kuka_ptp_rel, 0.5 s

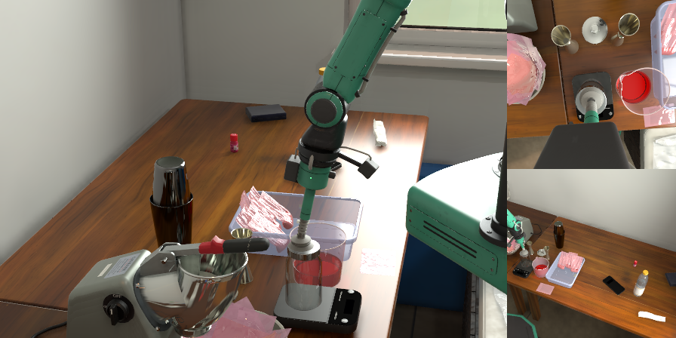R joints -44 10 32 112 1 16 -1, 325 264 136, 12 12 -99, 70 -71 0, 40. Torso joints 733. Camera -673 908 816, 80 -45 -41, -50 -87 -2

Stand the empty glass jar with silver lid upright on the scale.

PTP_REL {A1 0.26, A2 -3.49, A3 -2.24, A4 1.36, A5 -0.47, A6 4.50, A7 0.24}
